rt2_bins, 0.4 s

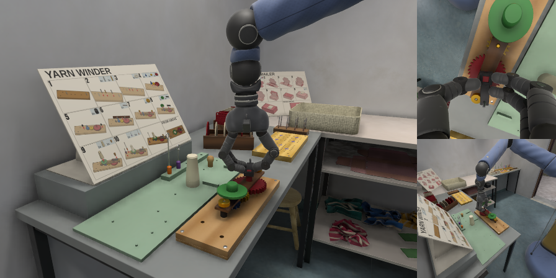R 494 -696 73, -8 0 -100, 98 20 -8, 17, tips 0 -22 159, 15 18 160, -15 16 160. Base. Camera 320 -13 373, 38 -88 -29, -92 -39 0

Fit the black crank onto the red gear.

0 127 128 127 128 128 74 252 128 128 128 128 128 128 128 128 128 128 128 128
